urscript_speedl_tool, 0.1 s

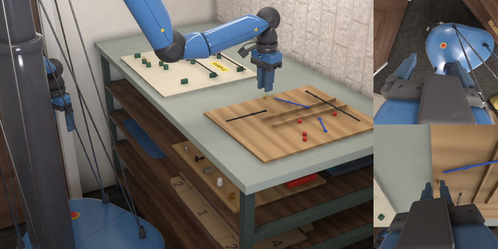R 232 676 1550, 0 100 0, 59 0 -81, 22. L -504 880 1722, 0 100 0, 79 0 -62, 94. Base. Camera 1508, -2 46 89, 100 4 0

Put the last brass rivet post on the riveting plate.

speedl(in_tool([0.005, 0.010, 0.008, 0.00, 0.00, 0.00]), a=5) # right
rq_move(194) # right
speedl(in_tool([0.000, 0.000, 0.000, 0.00, 0.00, 0.00]), a=5) # left
rq_move(0) # left
set_base([0.000, 0.000, 0.00])
